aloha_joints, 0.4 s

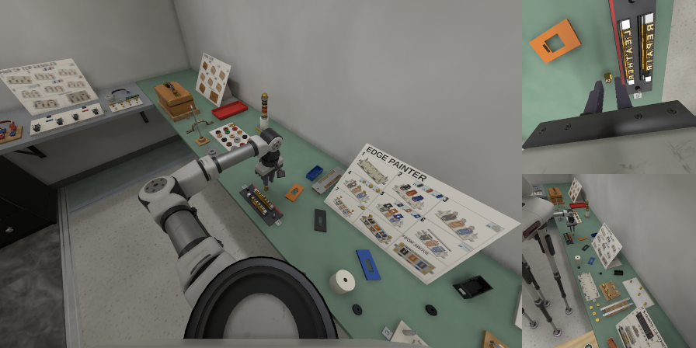R joints -50 79 91 106 101 92 -96, 726 -33 90, 0 0 -100, -64 77 0, 21. Torso joints 676. Base. Head 0 49. Camera 248 0 685, 66 0 -75, 0 -100 0
[-0.865, 1.387, 1.593, 1.845, 1.756, 1.601, -1.679, 0.19, 0.676, 0.000, 0.000, 0.000, 0.000, 0.852]

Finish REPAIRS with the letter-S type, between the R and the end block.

[-0.846, 1.347, 1.617, 1.822, 1.802, 1.572, -1.660, 0.19, 0.676, 0.000, 0.000, 0.000, -0.001, 0.851]
